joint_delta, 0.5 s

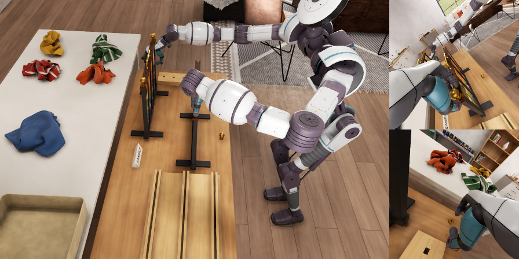R joints 68 52 -31 66 52 -55 12, 860 -615 103, 2 2 -100, 98 -19 1, 22, tips 24 29 134, 25 88 135, 9 54 93. L joints 126 56 -92 97 127 -74 -59, 689 216 399, 0 0 -100, 11 99 0, 37, tips 22 -29 153, 33 -86 155, 9 -86 154. Torso joints 439. Base. Camera 884 1495 1453, -11 -73 -67, -99 11 4

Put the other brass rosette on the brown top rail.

R543425484350458551469500t500500500m500500500 L500501500501501500500501t500500500m500500500 B500500500
